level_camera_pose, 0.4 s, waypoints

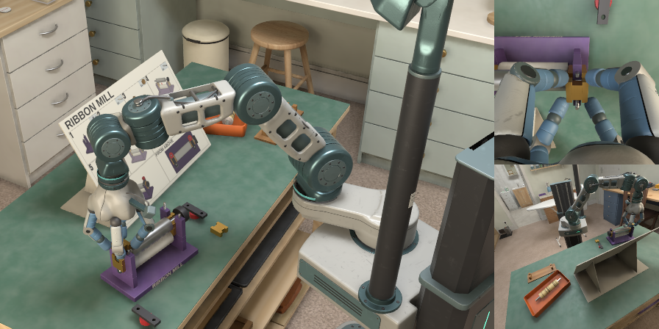R -241 962 1040, 0 100 0, -99 0 -10, 38, tips 0 -27 157, 29 0 157, 0 29 158, -29 0 157. Base. Camera 1090, 1 59 81, 100 -2 0
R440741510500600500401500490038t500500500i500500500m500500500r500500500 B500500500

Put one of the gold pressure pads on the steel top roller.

R439741510500600500401500490023t500507498i490501496m498486495r511500496
